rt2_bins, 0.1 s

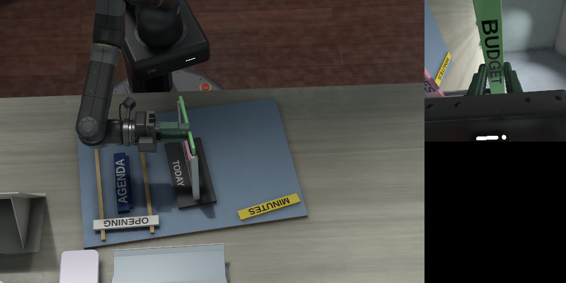R 618 -117 231, 37 93 0, 0 0 100, 27. Camera 1622 -437 1619, -55 21 -81, 37 93 -1

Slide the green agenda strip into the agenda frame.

0 128 128 125 128 128 128 255
